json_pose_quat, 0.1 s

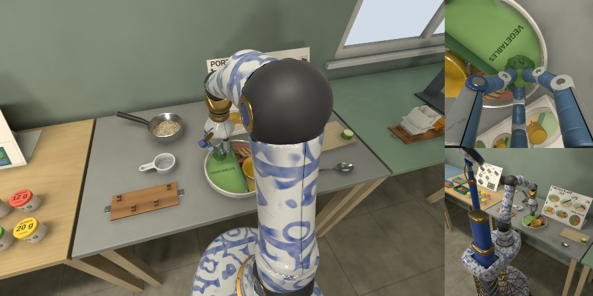R 467 19 86, 1 -1 -100, 97 26 1, 10, tips 0 -11 147, 12 7 146, -12 7 146. Base. Head -15 49. Camera 15 131 632, 63 -17 -76, -26 -97 0
{"arm": {"position": [0.467, 0.019, 0.086], "rotation": [0.006, 0.609, 0.793, 0.000], "gripper": 0.010, "thumb": [0.000, -0.011, 0.147], "index": [0.012, 0.007, 0.146], "middle": [-0.012, 0.007, 0.146]}, "base": [0.000, 0.000, 0.000], "head": [-0.260, 0.861]}

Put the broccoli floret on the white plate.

{"arm": {"position": [0.466, 0.019, 0.083], "gripper": 0.000, "thumb": [0.000, -0.003, 0.143], "index": [0.001, 0.001, 0.141], "middle": [-0.001, 0.001, 0.141]}}
